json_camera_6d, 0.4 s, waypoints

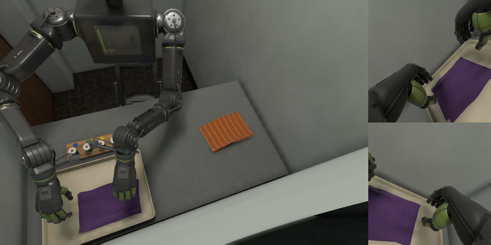R -406 294 683, 2 58 81, 17 80 -57, 40, tips 15 20 124, 21 74 125, 4 75 125, -12 75 122, -27 77 109. L -232 244 730, -15 58 80, -3 -81 58, 40, tips 15 -19 124, 21 -74 125, 4 -74 125, -13 -75 121, -27 -76 109. Base. Camera 1703, 9 -45 -89
{"right": {"position": [-0.406, 0.294, 0.683], "rotation": [0.985, -0.147, 0.087, 0.170, 0.801, -0.574], "gripper": 0.040, "thumb": [0.015, 0.020, 0.124], "index": [0.021, 0.074, 0.125], "middle": [0.004, 0.075, 0.125], "ring": [-0.012, 0.075, 0.122], "little": [-0.027, 0.077, 0.109]}, "left": {"position": [-0.232, 0.244, 0.730], "rotation": [-0.988, -0.065, -0.136, -0.026, -0.814, 0.581], "gripper": 0.040, "thumb": [0.015, -0.019, 0.124], "index": [0.021, -0.074, 0.125], "middle": [0.004, -0.074, 0.125], "ring": [-0.013, -0.075, 0.121], "little": [-0.027, -0.076, 0.109]}, "base": [0.000, 0.000, 0.000]}

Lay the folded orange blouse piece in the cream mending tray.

{"right": {"position": [-0.404, 0.293, 0.683], "rotation": [0.985, -0.147, 0.089, 0.171, 0.801, -0.574], "gripper": 0.040, "thumb": [0.015, 0.020, 0.125], "index": [0.021, 0.074, 0.125], "middle": [0.004, 0.075, 0.125], "ring": [-0.012, 0.075, 0.122], "little": [-0.027, 0.077, 0.109]}, "left": {"position": [-0.230, 0.244, 0.730], "rotation": [-0.988, -0.066, -0.139, -0.027, -0.813, 0.582], "gripper": 0.040, "thumb": [0.015, -0.019, 0.124], "index": [0.021, -0.074, 0.125], "middle": [0.004, -0.074, 0.125], "ring": [-0.013, -0.074, 0.121], "little": [-0.028, -0.076, 0.109]}, "base": [-0.019, 0.032, 0.141]}
